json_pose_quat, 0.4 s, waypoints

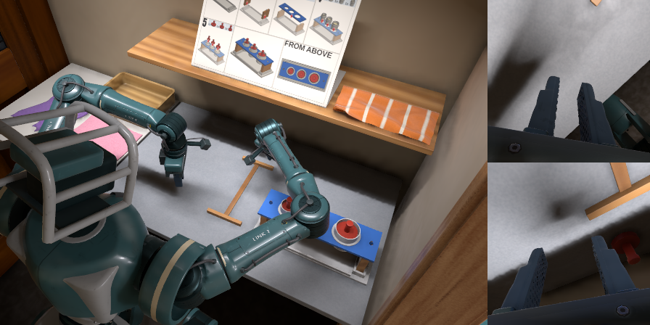R 601 -217 96, 38 -6 -92, 27 96 6, 46. L 361 1 135, 0 0 -100, -90 -43 0, 20. Base. Camera -222 -481 1012, 62 29 -73, 45 -89 3
{"right": {"position": [0.601, -0.217, 0.096], "rotation": [0.198, 0.141, 0.970, 0.000], "gripper": 0.046}, "left": {"position": [0.361, 0.001, 0.135], "rotation": [0.000, 0.846, -0.533, -0.002], "gripper": 0.020}, "base": [0.000, 0.000, 0.000]}

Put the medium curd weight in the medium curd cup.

{"right": {"position": [0.739, -0.158, 0.079], "rotation": [0.336, -0.001, 0.942, 0.004]}}
